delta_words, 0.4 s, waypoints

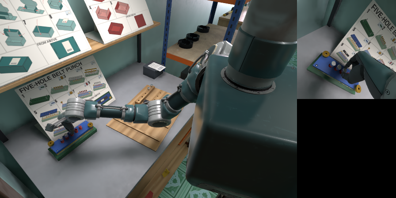R -347 652 512, 0 100 1, -79 0 61, 4, tips 16 33 124, 16 59 126, 7 45 62, -10 43 56, -22 42 51. Base. Camera 736, 2 66 75, 100 -3 0

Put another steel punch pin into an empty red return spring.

R right 0 open 4t500497500i499503500m500500500r500500500l500500500 B500500500
